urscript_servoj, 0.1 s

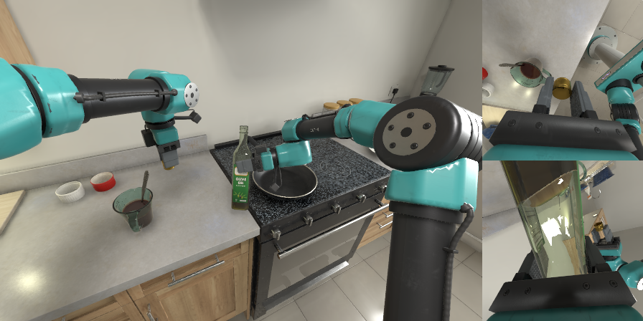R joints 0 28 92 65 65 -96, 619 -119 216, 17 96 -22, -92 24 31, 62. L joints -31 23 89 -18 78 148, 564 96 296, 1 0 -100, -92 -39 -1, 31. Camera 58 -16 601, 82 -15 -55, -18 -98 0
servoj([-0.0058, 0.4887, 1.6010, 1.1400, 1.1345, -1.6809]) # right
rq_move(88) # right
servoj([-0.5332, 0.4068, 1.5483, -0.3092, 1.3700, 2.5884]) # left
rq_move(171) # left

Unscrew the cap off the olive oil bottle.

servoj([0.0468, 0.4765, 1.5752, 1.1329, 1.2067, -1.5322]) # right
rq_move(115) # right
servoj([-0.4742, 0.3432, 1.6753, -0.3298, 1.3040, 2.4960]) # left
rq_move(255) # left
